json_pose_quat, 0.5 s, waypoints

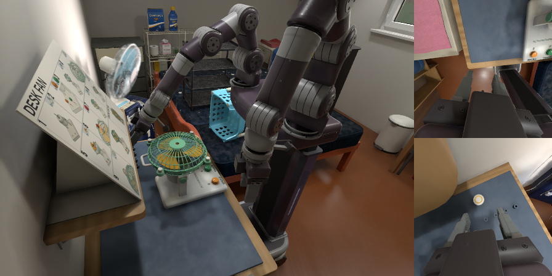R 573 -180 168, 55 -14 -82, -25 -97 0, 64. L 319 310 284, -1 0 -100, -31 -95 0, 45. Base. Camera 605 650 754, -34 -74 -58, -93 38 6
{"right": {"position": [0.573, -0.180, 0.168], "rotation": [0.036, 0.946, -0.122, 0.297], "gripper": 0.064}, "left": {"position": [0.319, 0.310, 0.284], "rotation": [0.002, 0.988, -0.157, -0.003], "gripper": 0.045}, "base": [0.000, 0.000, 0.000]}

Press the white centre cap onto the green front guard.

{"right": {"position": [0.649, -0.179, 0.069], "rotation": [0.035, 0.945, -0.121, 0.303]}, "left": {"position": [0.320, 0.310, 0.283], "rotation": [0.002, 0.988, -0.157, -0.004]}, "base": [0.000, 0.000, -0.001]}
